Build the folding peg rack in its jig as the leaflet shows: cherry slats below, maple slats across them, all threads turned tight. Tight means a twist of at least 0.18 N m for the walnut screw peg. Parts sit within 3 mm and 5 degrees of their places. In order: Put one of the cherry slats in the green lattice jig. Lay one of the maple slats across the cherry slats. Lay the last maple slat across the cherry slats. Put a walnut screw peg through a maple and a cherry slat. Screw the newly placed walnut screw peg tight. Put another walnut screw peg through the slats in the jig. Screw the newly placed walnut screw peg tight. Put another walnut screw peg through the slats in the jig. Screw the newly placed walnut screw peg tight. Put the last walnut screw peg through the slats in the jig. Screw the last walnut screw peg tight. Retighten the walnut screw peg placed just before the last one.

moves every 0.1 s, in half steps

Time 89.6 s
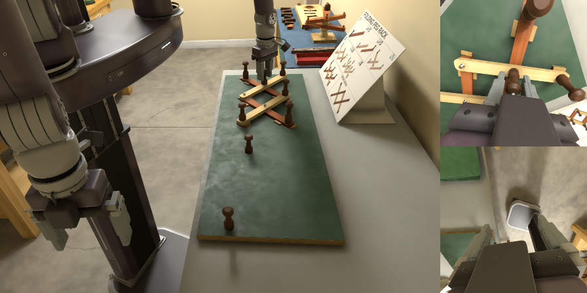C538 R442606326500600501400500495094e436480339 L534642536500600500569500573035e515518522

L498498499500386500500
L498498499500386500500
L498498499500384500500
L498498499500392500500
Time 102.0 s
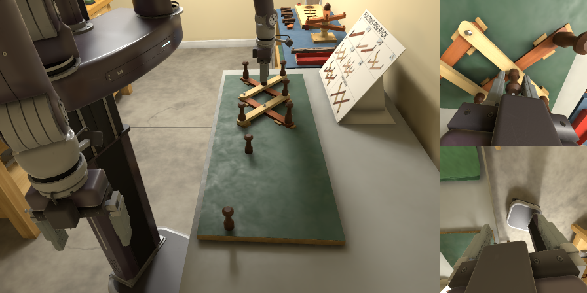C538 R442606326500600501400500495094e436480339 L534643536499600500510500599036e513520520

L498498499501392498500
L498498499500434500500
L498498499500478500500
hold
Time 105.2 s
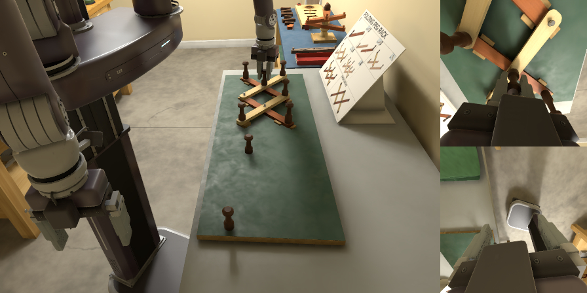C538 R442606326500600501400500495094e436480340 L534643536500600500414500551025e514520520

L498498499500522500500
hold
hold
L498498499500450500510
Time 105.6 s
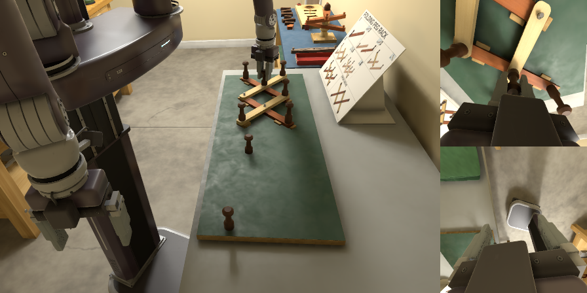C538 R442606326500600501400500495094e436480340 L534643536500600500419500559025e514520520

L498498499500402500500
L498498499500384500500
L498498499500382500500
L498498499500384500500
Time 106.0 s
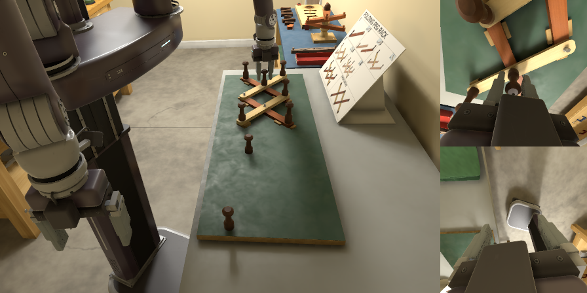C538 R442606326500600501400500495094e436480340 L534643536500600499402500481035e513520520

L498498499502384501500
L498498499502384501500
L498498499500384500500
L498498499500382500500
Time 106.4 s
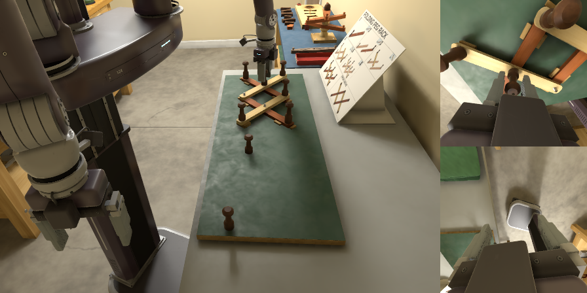C538 R442606326500600501400500495094e436480340 L534643536499600500443500418035e514520520

L498498499500382500500
L498498499501384498500
Re499500502 L498498499501384498500e505496505
L498498499500384500500
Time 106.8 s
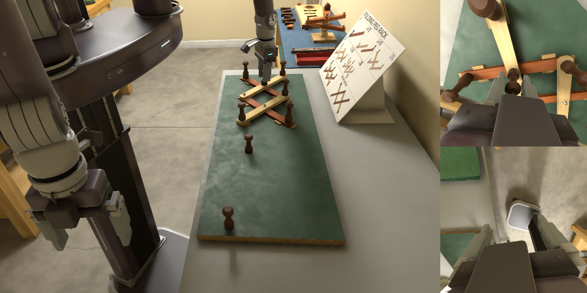C538 R442606326500600501400500495094e436480340 L534643536499600500539500408035e514520520

L498498499500384500500
L498498499501384498500
L498498499501384498500
L498498499500382500500
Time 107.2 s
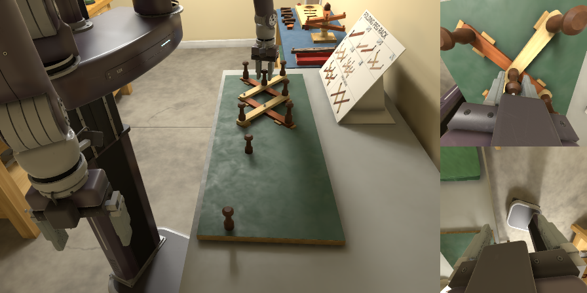C538 R442606326500600501400500495094e436480340 L534643536499600500596501473035e514520521

L498498499500382500500
L498498499501384498500
L498498499501384498500
L496498499500384500500
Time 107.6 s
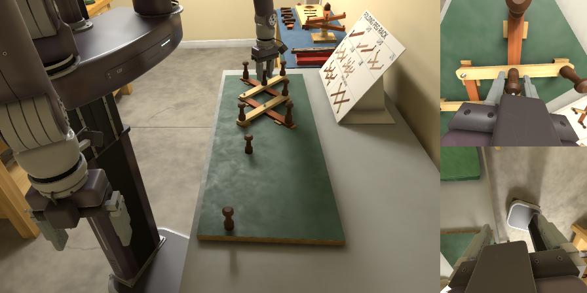C538 R442606326500600501400500495094e436480340 L534643536499600500581501558035e514520520

L496498499500392500500
L498498499500432500500
hold
hold
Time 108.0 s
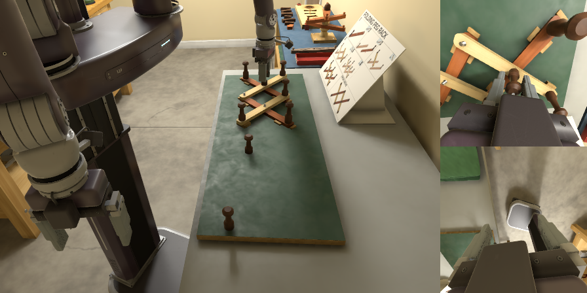C538 R442606326500600501400500495094e436480340 L534643536499600499541501591035e514520521

hold
L498498499500540500465
L498498499500582500500
L498498499500596500500
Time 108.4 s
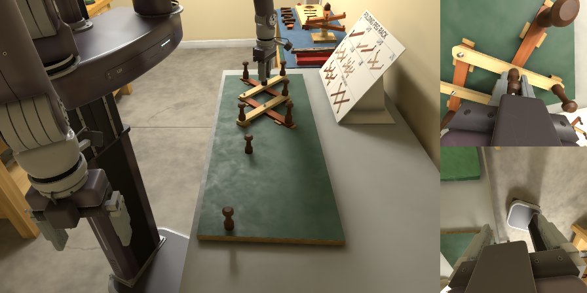C538 R442606326500600501400500495094e436480340 L534643536499600499567501575025e514520520

L498498499500596500500
L498498499500596500500
L498498499500596500500
L498498499500594500500
